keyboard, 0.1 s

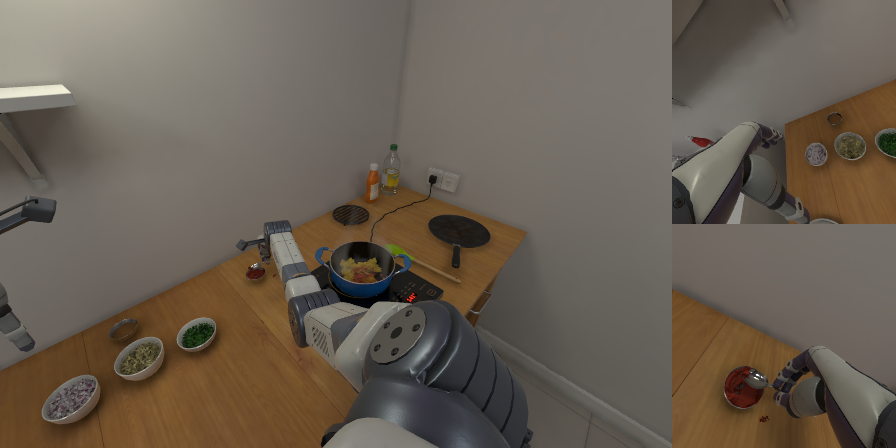R -246 634 741, -7 100 7, -48 -9 87, 2, tips 15 39 125, 24 55 125, 6 55 126, -11 43 57, -22 41 52. L -469 331 244, 0 100 0, 89 0 -45, 96, tips 15 12 123, 21 -106 124, 4 -106 125, -13 -107 122, -28 -104 102. Base. Head -63 33. Camera 1498, 0 55 84, 100 0 0

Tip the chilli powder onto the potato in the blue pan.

R> x2
